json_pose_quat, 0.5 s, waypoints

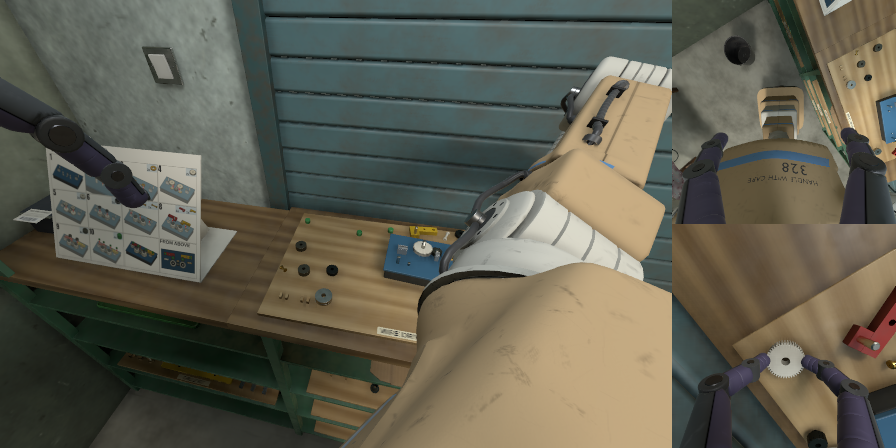R -23 -774 26, 0 0 -100, 15 99 0, 35, tips 0 -24 146, 0 27 146. L 280 -46 437, 0 0 -100, 0 -100 0, 126, tips 0 75 146, 0 -74 147. Base. Head -54 40. Camera 67 -73 543, 44 -62 -65, -81 -58 0
{"right": {"position": [-0.023, -0.774, 0.026], "rotation": [0.000, 0.073, 0.997, 0.000], "gripper": 0.035, "thumb": [0.000, -0.024, 0.146], "index": [0.000, 0.027, 0.146]}, "left": {"position": [0.280, -0.046, 0.437], "rotation": [0.001, -1.000, 0.000, 0.001], "gripper": 0.126, "thumb": [0.000, 0.075, 0.146], "index": [0.000, -0.074, 0.147]}, "base": [0.000, 0.000, 0.000], "head": [-0.948, 0.700]}

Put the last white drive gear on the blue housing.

{"right": {"position": [-0.008, -0.755, 0.050], "rotation": [0.000, 0.069, 0.998, 0.000], "gripper": 0.019, "thumb": [0.000, -0.013, 0.142], "index": [0.000, 0.010, 0.142]}, "left": {"position": [0.280, -0.047, 0.437]}, "head": [-0.947, 0.700]}
